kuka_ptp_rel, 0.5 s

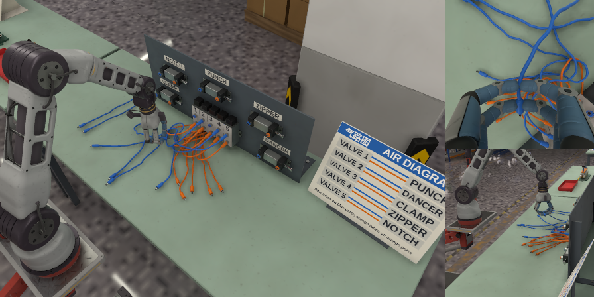R joints -9 25 111 -7 42 -18, 797 56 134, 4 -8 -100, 85 53 -1, 0, tips 18 -8 129, 18 8 129, -18 11 131, -18 -11 131. Torso joints 402. Base. Camera 278 -740 1089, 50 45 -74, 65 -76 -2

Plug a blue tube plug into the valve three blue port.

PTP_REL {A1 8.68, A2 6.98, A3 -9.87, A4 5.79, A5 -0.97, A6 -56.96}
SET_middle({middle_x 0.0, middle_y -1.3, middle_z -0.1})
SET_ring({ring_x 0.0, ring_y 0.7, ring_z -1.0})
